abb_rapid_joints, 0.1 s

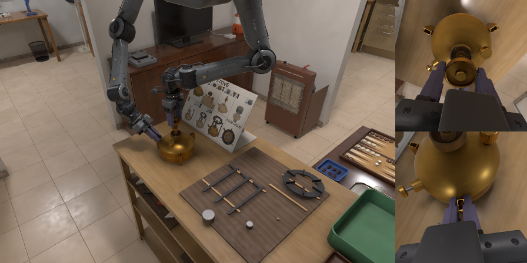R joints 38 4 -106 37 -38 28 -2, 272 19 65, -39 59 -71, 84 55 0, 12. L joints -20 17 -33 109 -22 -82 169, 219 102 188, 0 0 -100, 94 35 0, 52. Torso joints 786. Base. Camera 759 955 854, -50 -64 -59, -78 63 -2
T_ROB_R: MoveAbsJ [37.5,4.4,-105.7,36.6,-38.0,28.1,-1.8], vmax, fine, tool0;
T_ROB_R: g_MoveTo 11.6;
T_ROB_L: MoveAbsJ [-20.0,17.3,-32.7,109.2,-22.3,-82.2,168.8], vmax, fine, tool0;
T_ROB_L: g_MoveTo 51.8;
Set_torso [786.2];
Set_base [0.0,0.0,0.0];

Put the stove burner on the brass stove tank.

T_ROB_R: MoveAbsJ [37.7,4.4,-105.8,36.6,-38.1,28.1,-1.9], vmax, fine, tool0;
T_ROB_R: g_MoveTo 0.0;
T_ROB_L: MoveAbsJ [-19.7,17.8,-33.9,108.6,-19.5,-81.5,167.2], vmax, fine, tool0;
T_ROB_L: g_MoveTo 41.7;
